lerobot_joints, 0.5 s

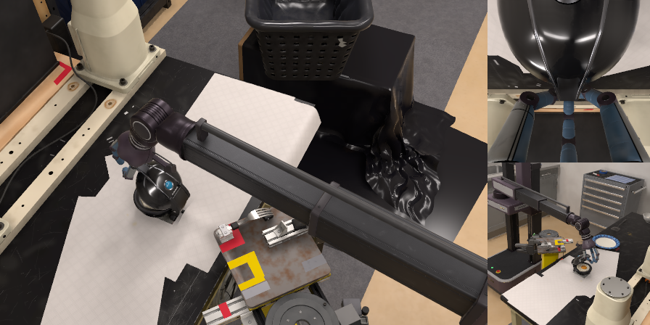R joints -82 267 267 4 -62 -69, 181 1082 142, 0 48 -88, -87 44 24, 13, tips 0 -15 147, 12 7 146, -13 7 147. Torso joints 619. Camera -380 460 1176, 53 28 -80, 44 -90 -3
{"j1.pos": -82.3, "j2.pos": 266.7, "j3.pos": 266.8, "j4.pos": 4.1, "j5.pos": -61.8, "j6.pos": -68.8, "grip.pos": 9, "thumb_x.pos": 0.0, "thumb_y.pos": -14.5, "thumb_z.pos": 146.7, "index_x.pos": 12.2, "index_y.pos": 6.8, "index_z.pos": 146.1, "middle_x.pos": -12.5, "middle_y.pos": 7.2, "middle_z.pos": 146.7, "t1.pos": 618.8}

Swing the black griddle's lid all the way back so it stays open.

{"j1.pos": -81.7, "j2.pos": 237.7, "j3.pos": 237.7, "j4.pos": 6.1, "j5.pos": -54.5, "j6.pos": -70.3, "grip.pos": 9, "thumb_x.pos": 0.0, "thumb_y.pos": -14.7, "thumb_z.pos": 146.5, "index_x.pos": 12.5, "index_y.pos": 7.1, "index_z.pos": 146.2, "middle_x.pos": -12.5, "middle_y.pos": 7.1, "middle_z.pos": 146.2, "t1.pos": 617.8}
